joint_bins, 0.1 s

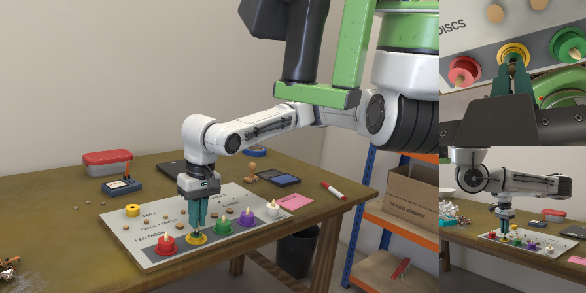R joints 53 83 -106 132 74 -83 100, 730 31 809, 0 0 -100, -34 -94 0, 10. Torso joints 340. Camera 247 626 1234, 56 -77 -29, -79 -60 7

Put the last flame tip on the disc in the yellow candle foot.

128 126 126 127 126 129 128 20 128
